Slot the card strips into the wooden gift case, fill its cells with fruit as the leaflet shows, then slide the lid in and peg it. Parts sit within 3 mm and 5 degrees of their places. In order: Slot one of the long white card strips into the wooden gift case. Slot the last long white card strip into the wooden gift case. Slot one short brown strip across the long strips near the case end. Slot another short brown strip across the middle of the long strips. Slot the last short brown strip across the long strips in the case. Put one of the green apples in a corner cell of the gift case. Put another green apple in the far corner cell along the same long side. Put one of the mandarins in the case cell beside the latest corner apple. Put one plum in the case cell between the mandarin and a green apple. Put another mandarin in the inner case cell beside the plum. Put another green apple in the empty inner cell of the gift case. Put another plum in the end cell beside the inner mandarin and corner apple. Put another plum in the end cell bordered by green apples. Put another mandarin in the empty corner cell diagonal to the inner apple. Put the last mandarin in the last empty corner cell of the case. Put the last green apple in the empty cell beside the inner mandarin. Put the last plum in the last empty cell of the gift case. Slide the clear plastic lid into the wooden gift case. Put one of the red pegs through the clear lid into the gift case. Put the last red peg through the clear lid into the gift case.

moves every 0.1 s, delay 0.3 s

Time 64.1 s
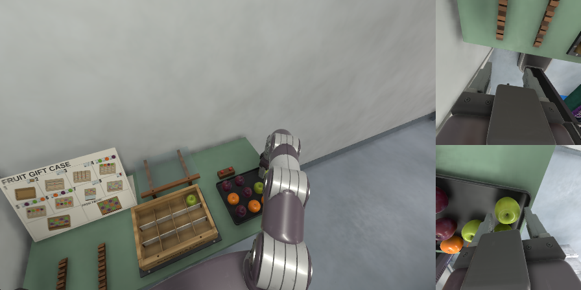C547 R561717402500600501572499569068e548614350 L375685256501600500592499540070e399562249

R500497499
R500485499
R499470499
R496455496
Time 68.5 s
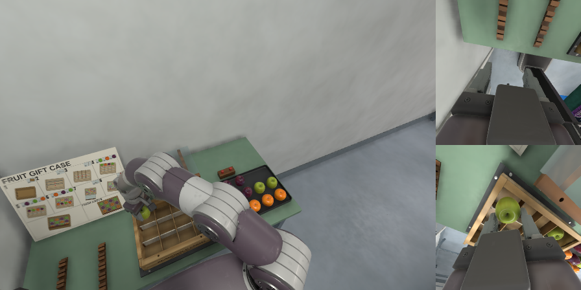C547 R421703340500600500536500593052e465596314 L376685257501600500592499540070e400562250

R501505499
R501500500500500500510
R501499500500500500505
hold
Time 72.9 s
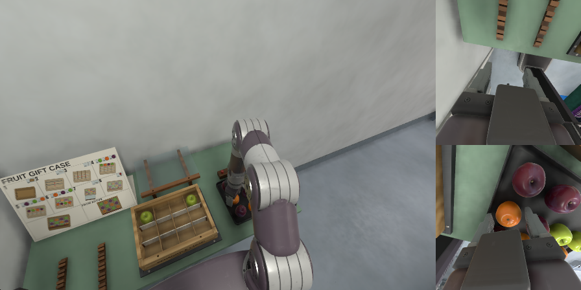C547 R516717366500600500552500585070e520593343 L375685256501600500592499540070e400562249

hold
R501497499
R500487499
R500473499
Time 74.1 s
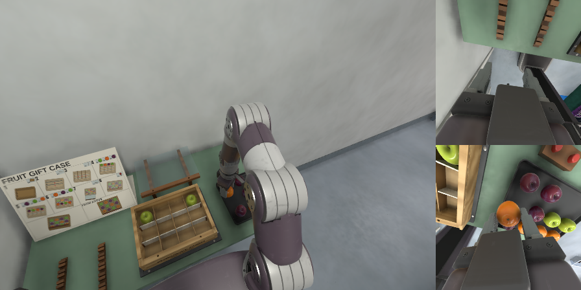C547 R505695363501600500555499583052e515575335 L375685257501600500592499540070e399562250

R448500488499505502500
R447500488499505502500
R447500488500505501500
R447500488500505501500
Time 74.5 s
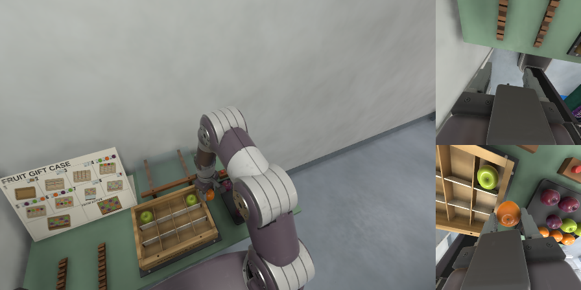C547 R484695358501600501561499579052e501575330 L375685256501600500592499540070e400562249

R447500488500505501500
R447500489500505501500
R447500488500505501500
R449500488500504501500
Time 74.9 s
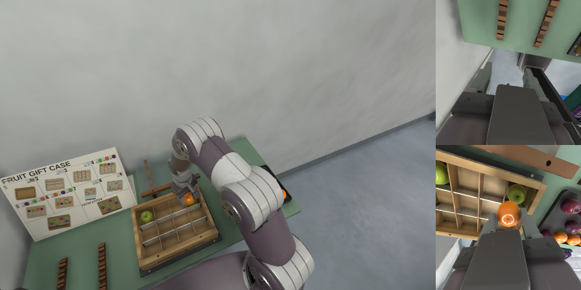C547 R462696354501600500566499575052e488579325 L375685257501600500592499540070e400562249

R457500490500503502500
R469500493500503502500
R484499496
hold
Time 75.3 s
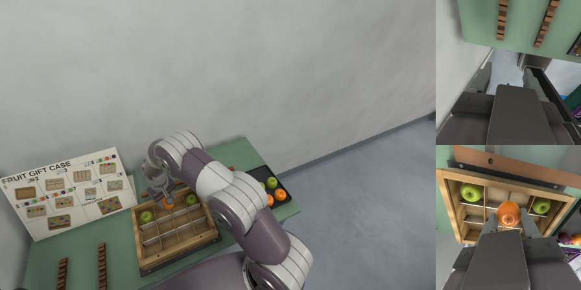C547 R441696349501600500571499570052e477584320 L376685257501600500592499540070e400562249

R500499499
hold
hold
hold
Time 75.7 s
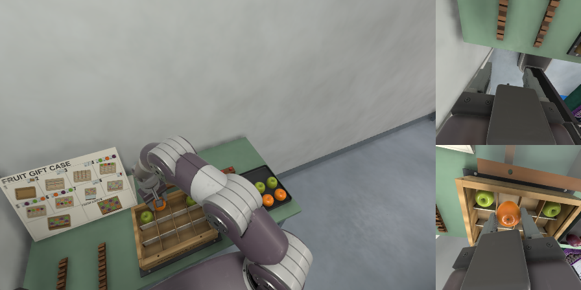C547 R435696348500600500573500569052e473587318 L376685257501600500592499540070e400562249

R501499500
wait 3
R501510500
R501522500
R502532500
R501533500500500500500
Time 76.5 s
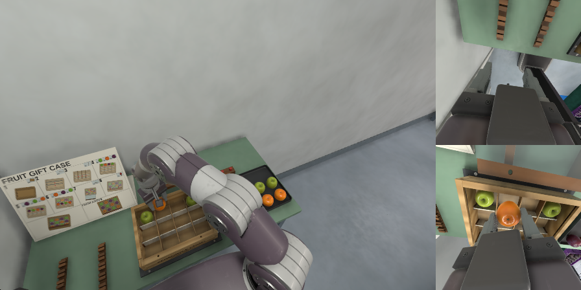C547 R434696348500600500573500569052e473587318 L376685257501600500592499540070e400562249

R501526500
R501517500
R501508499
R501502499500500501510
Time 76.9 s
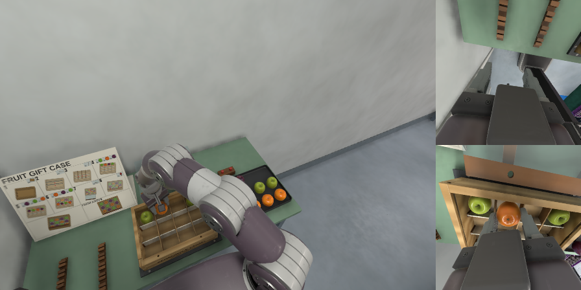C547 R435708348500600500573500569052e471597320 L376685257501600500592499540070e400562249

R501499499500500500505
hold
hold
R501497500
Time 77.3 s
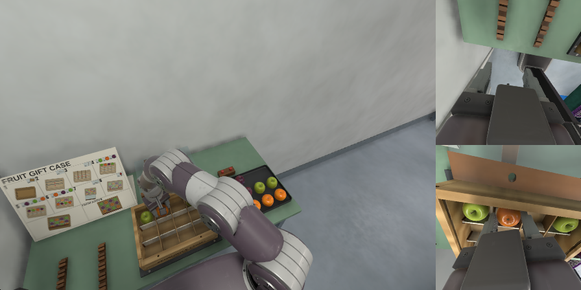C547 R434713348500600500573500569054e470601321 L376685257501600500592499540070e400562249

R501486500
R504474500
R515467505500502501500
R528470511500503500500
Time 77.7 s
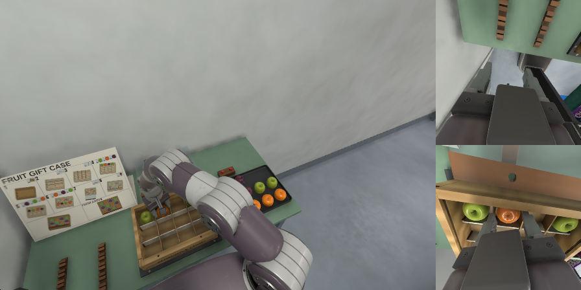C547 R434712348501600500573500569057e470601321 L376685257501600500592499540070e400562249

R540482518500505500500
R548494522500506499503
R552502523500507499500
R553503522500507499500
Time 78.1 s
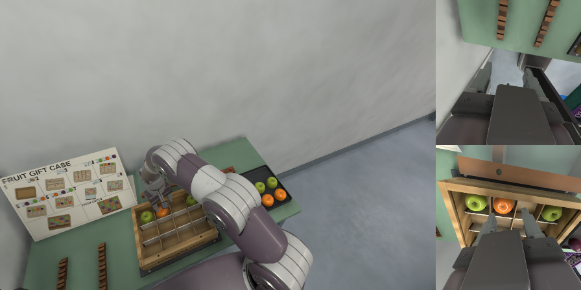C547 R440701350500600500574500567057e475590321 L376685257501600500592499540070e400562250

R552503522500507500500
R552502523500507500500
R553503523500507499500e528498521 Le501500500
R552503523500507499500
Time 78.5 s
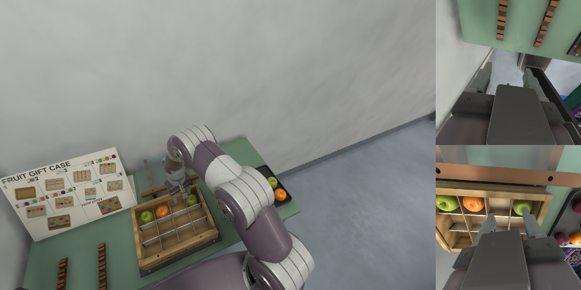C547 R459700360500600500580500560060e486586328 L376685257501600500592499540070e400562249

R552504523500507499500
R551503523501507499503
R552503523501507499500
R550503522501507499500
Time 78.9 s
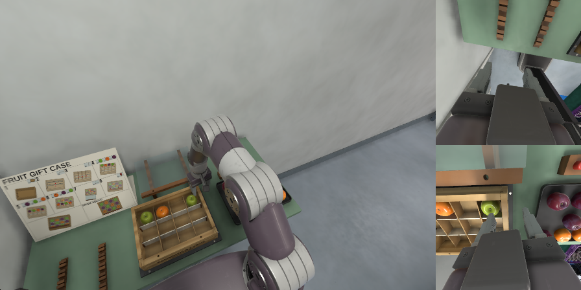C547 R480702369499600499585501552060e498585336 L375686257501600500592499540070e400563249

R542502518500506499500
R531501513500504499500
R517501507
hold
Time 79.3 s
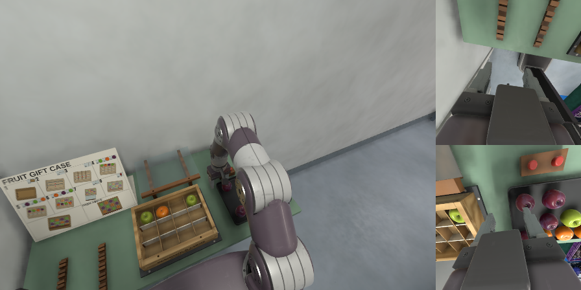C547 R501704379500600500590500543063e511587342 L375686256501600500592499540070e400563249

R501499500501500500500
hold
hold
R501511499
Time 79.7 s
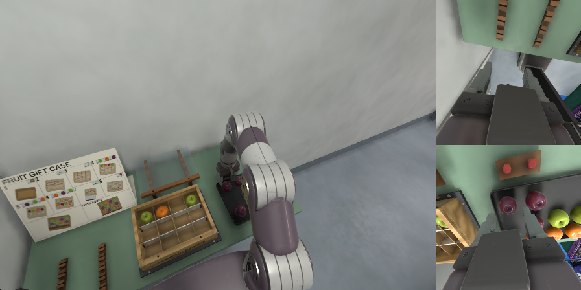C547 R509705383500600500592500540063e516589344 L375686256501600500592499540070e400563249

R500522500
R500527500
R500524500
R500515499
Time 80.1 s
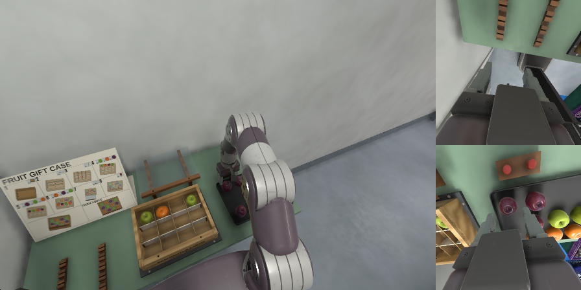C547 R509706383500600500592500540063e516590345 L375686257501600500592499540070e400563249

hold
hold
R501499499500500500497
hold
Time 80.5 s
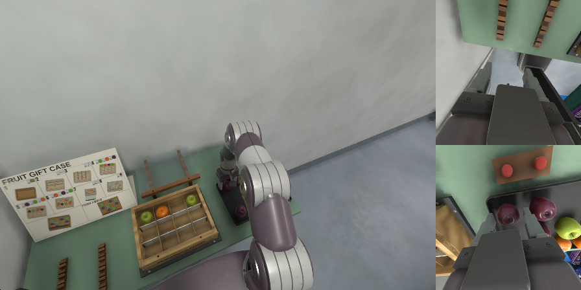C547 R509716383500600500592500540063e516598347 L375686256501600500592499540070e400563249

R501500500500500500497
hold
R500499499500500500497
hold
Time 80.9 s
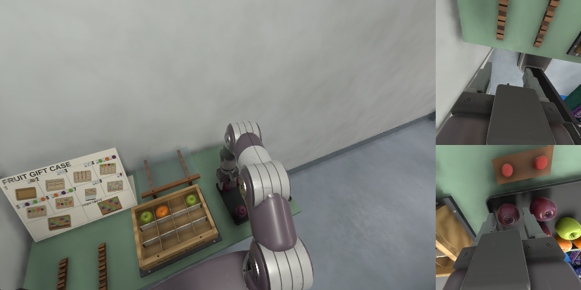C547 R509716383500600500592500540060e516598347 L375686256501600500592499540070e400563249

R501499499500500500497
R501499499
R501499499500500500497
hold
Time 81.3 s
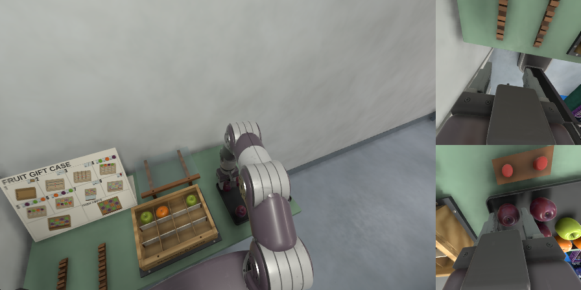C547 R509716383500600500592500540054e516598347 L375686256501600500592499540070e400563249

R500499500500500500497
hold
hold
R501499499
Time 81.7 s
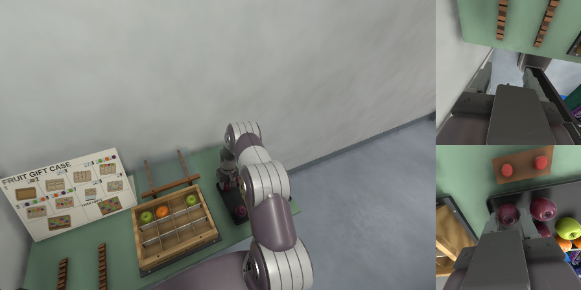C547 R509716383500600500592500540048e516598347 L375686256501600500592499540070e400563249

R501499499501500500497
hold
hold
R500486499
R500471499
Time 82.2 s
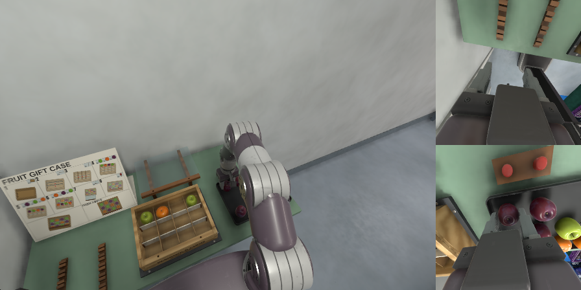C547 R509716383500600500592500540046e516598347 L375686256501600500592499540070e400563249

R498457498
R492452495
R478460488499501500500
R463473482
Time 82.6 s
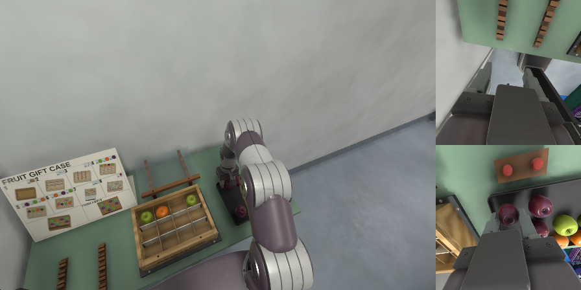C547 R508711383500600501592499540045e516593345 L375686256501600500592499540070e400563249

R454488477499500500500
R451497476
R450500475
R450500475
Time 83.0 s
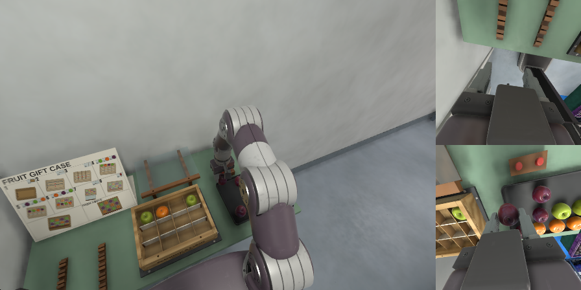C547 R500695379500600501592499539045e511580339 L375686256501600500592499540070e400563249

R450500474
R450501475
R450501475
R452500476
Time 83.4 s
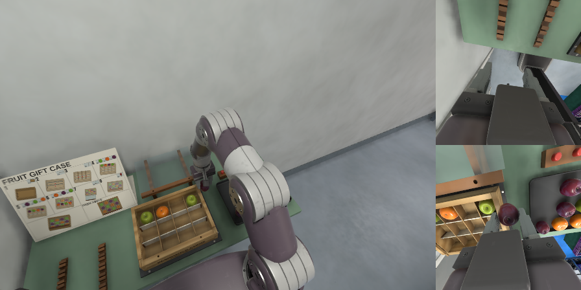C547 R479694369501600500592499540045e498579333 L375686256501600500592499540070e400563249

R461500480
R471500485
R484499492
R495499497
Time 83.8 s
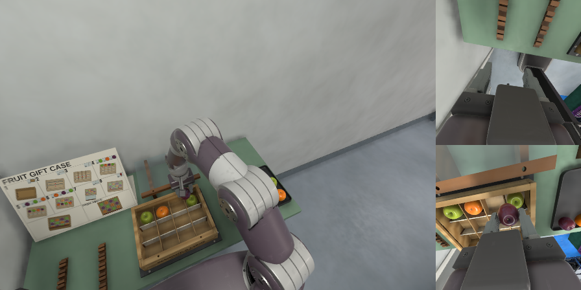C547 R459695359501600501592499539045e486581326 L376686256501600500592499540070e400563249

R501499499499500501500
hold
hold
R500512501
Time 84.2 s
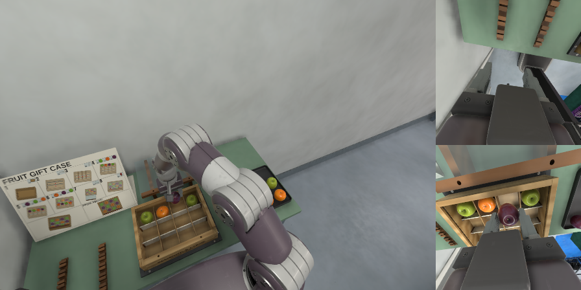C547 R450695355501600500592499540045e482582324 L376686257501600500592499540070e400563249

R500525502
R501536502
R501537501
R501530500
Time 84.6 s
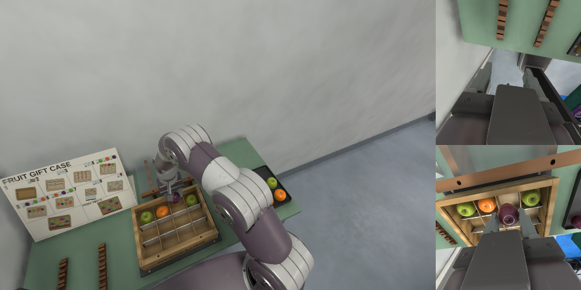C547 R450696355500600500592500540045e481584324 L375686257501600500592499540070e400563249

R501519499501500501500
R501508499
R501503499501500501503
R501500500500500500500
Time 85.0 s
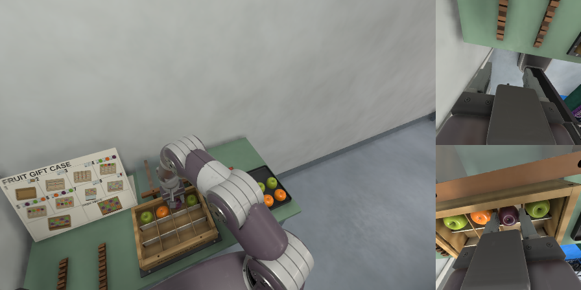C547 R450711356501600499592500540045e479596327 L376686256501600500592499540070e400563249

hold
hold
R501500499500500500503
hold
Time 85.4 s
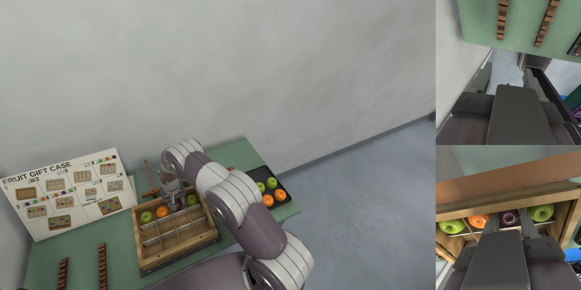C547 R450714356500600500592500540048e478598328 L376686257501600500592499540070e400563249

R502497499
R502486500
R503475500
R514467500500503500500
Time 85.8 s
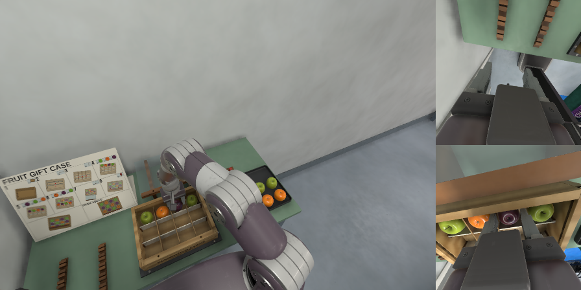C547 R450714356500600500592500540051e478598328 L376686256501600500592499540070e400563249

R528468499500507500504
R542481499500510500500
R551494500500512500500
R555501500500513500500
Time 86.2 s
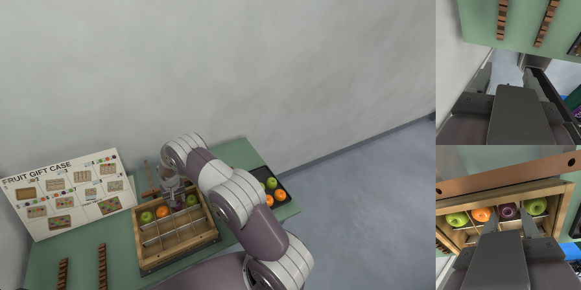C547 R452705356500600500592500538051e481590326 L376686256501600500592499540070e400563249

R556503499500514499505
R556503499500514499500
R555502499500514499500
R555502499500513499500
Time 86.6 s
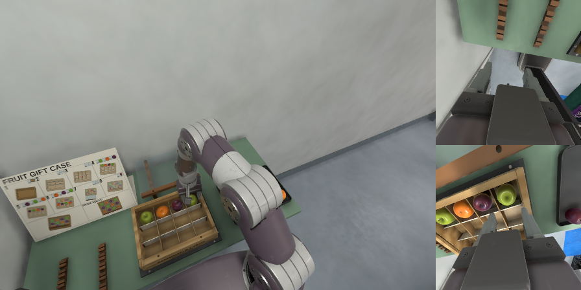C547 R471701356499600500597501523055e491581329 L375686257501600500592499540070e400563249

R556503499500514499504
R556503500500514499500
R556503500500514499500
R555502500500514499500
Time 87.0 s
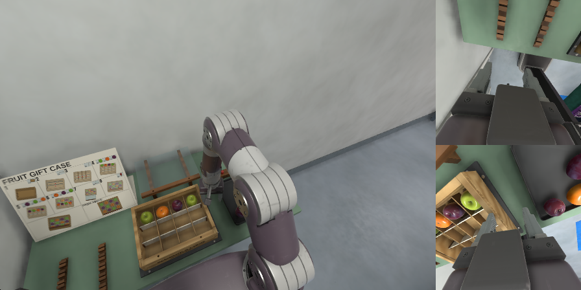C547 R493702356499600500600501504060e504579333 L375686257501600500592499540070e400563249

R554502500500513499505
R555502500500513499500
R552503500500513499500
R544502500500511499500
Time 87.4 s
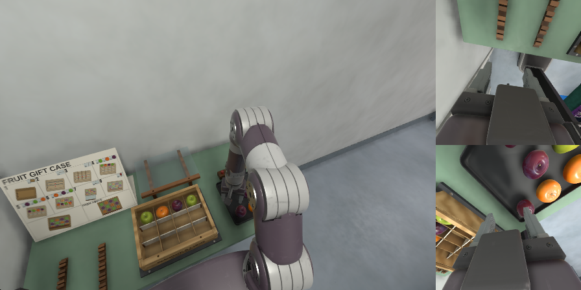C547 R516703356500600500599501484064e520578336 L375686257501600500592499540070e400563249

R533501500500508499500
R519500499500505499500
hold
hold
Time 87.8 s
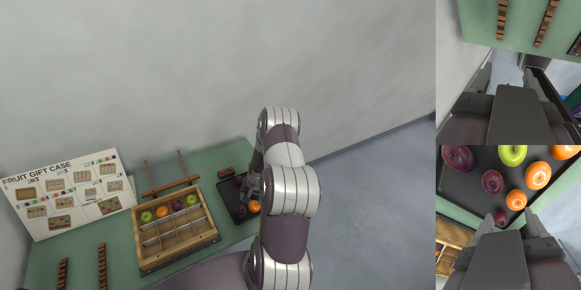C547 R536704357500600500594500467069e535579337 L375686257501600500592499540070e400563249

hold
R500508500
R500516500
R500522499
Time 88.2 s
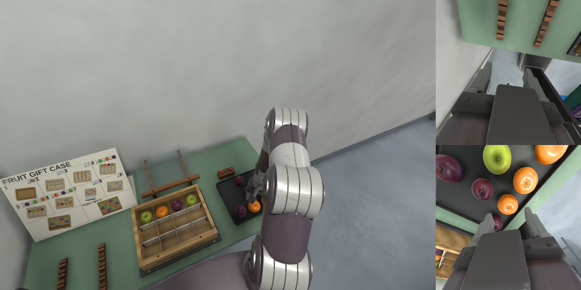C547 R541705357500600500593500463069e538580337 L375686257501600500592499540070e400563249

R500524499
R500522499
R500517499
R500509499
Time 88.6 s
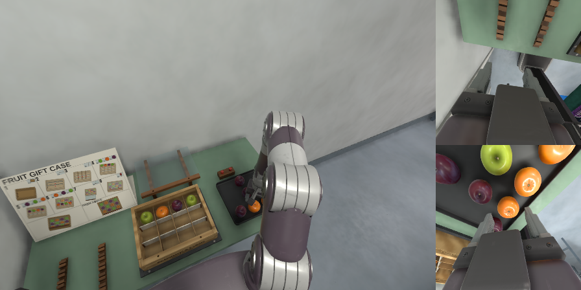C547 R541710357501600500593499463069e538585339 L375686257501600500592499540070e400563249

hold
hold
R501499499501500500480
hold
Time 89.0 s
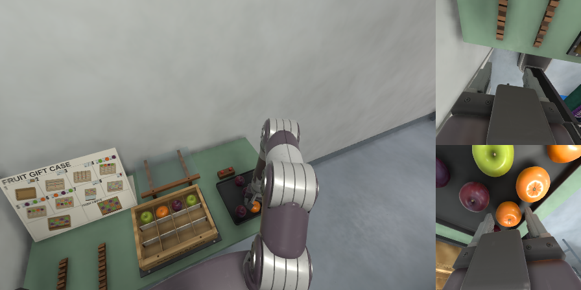C547 R540718357500600500593499463069e539592342 L375686257501600500592499540070e400563249

hold
hold
R500497499
R500486499
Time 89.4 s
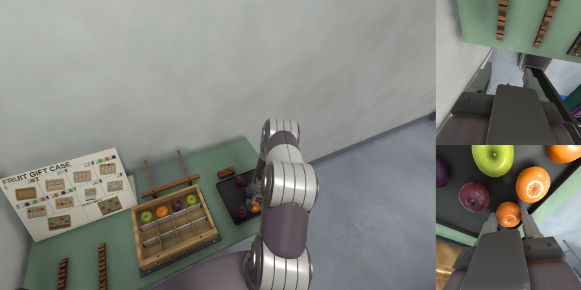C547 R541718357501600500593500463053e539592342 L375686257501600500592499540070e400563249

R499473499
R498460499500499500500
R493453498
R478459495500498500500
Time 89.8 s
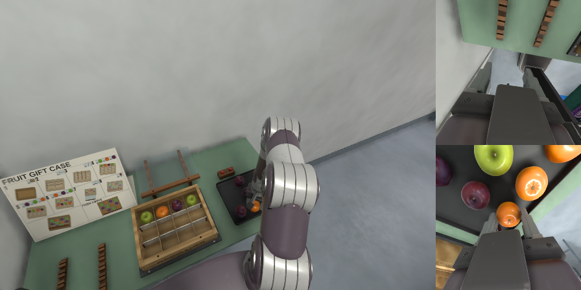C547 R540715357501600501593500463052e538590341 L375686256501600500592499540070e400563249

R462472491499497501500
R452486489499496501500
R448496489499495500500
R447500488500495500500
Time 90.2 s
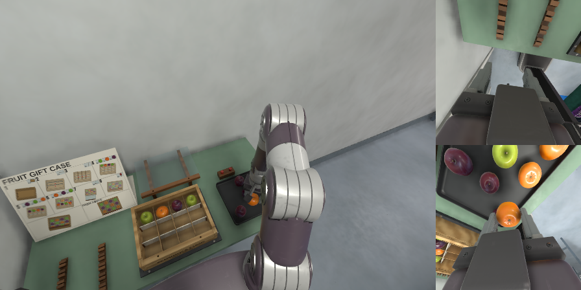C547 R534698356501600501594500465052e534575334 L375686257501600500592500540070e399563250

R446500488500495501500
R446500487500495501500
R446501487499495501500
R447500488500495502500
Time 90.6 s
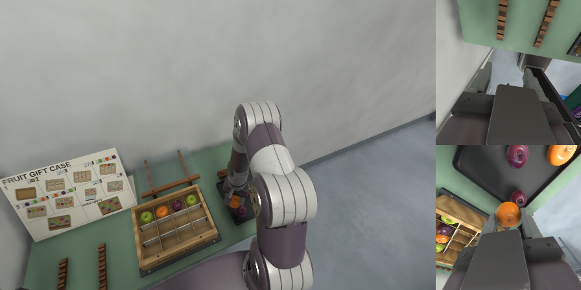C547 R513696351501600501596499471052e519571331 L375686257501600499592500540070e400563249

R446500488500495502500
R446500488500495501500
R446500488499495501500
R446500488499495501500
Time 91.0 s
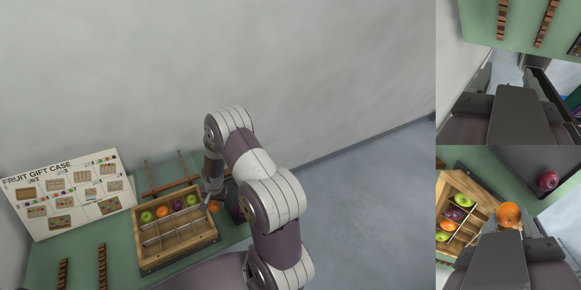C547 R491696346501600501598499478052e504572327 L375686257501600500592499540070e400563249

R448500489500495502500
R457500490500496502500
R469500492499497501500
R483500496
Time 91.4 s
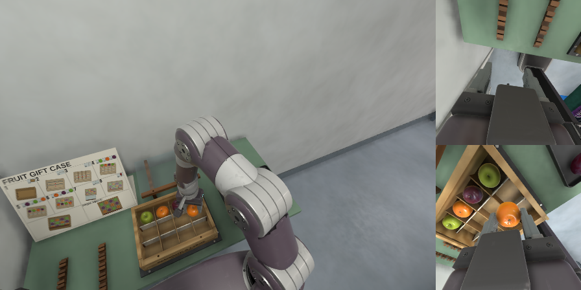C547 R469697342501600500599499485052e490575321 L375686257501600500592499540070e400563249

R494500499500499501500
hold
hold
R501510499
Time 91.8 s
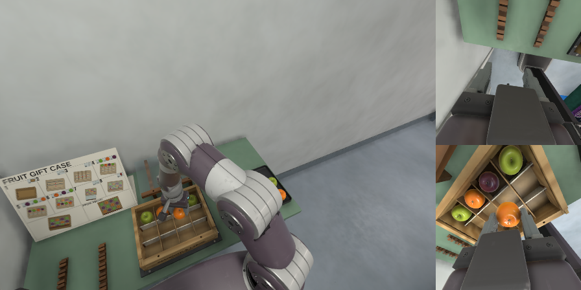C547 R458697339501600500599499488052e483577317 L376686257501600500592499540070e400563250

R501522499
R501531500
R501532500
R502526500
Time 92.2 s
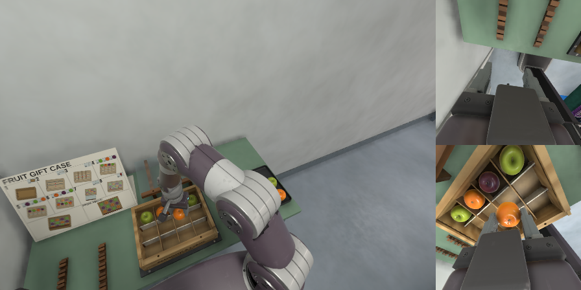C547 R457700339500600500599500489052e482579318 L375686257501600500592499540070e400563250

R502517499
R501508499
R501502499501500501505
hold
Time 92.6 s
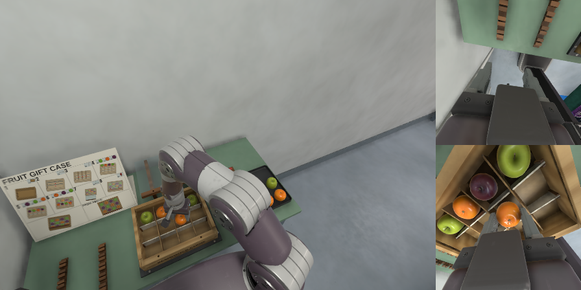C547 R457712339500600500599500489052e479589321 L376686257501600500592499540070e400563249

R501497500500500500500
R501487500
R503475501
R513467504500501500500
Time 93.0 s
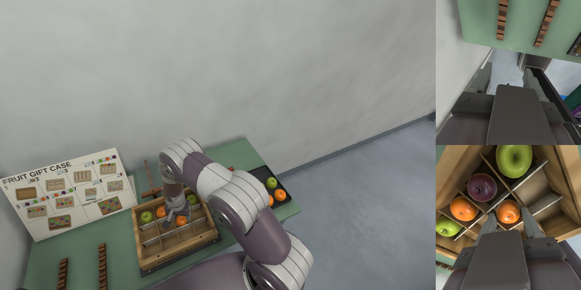C547 R457714339500600500599500489057e478591321 L376686257501600500592499540070e400563249

R526469509500503500503
R538480516500504500500
R546494520500505500500
R550501521500505499500
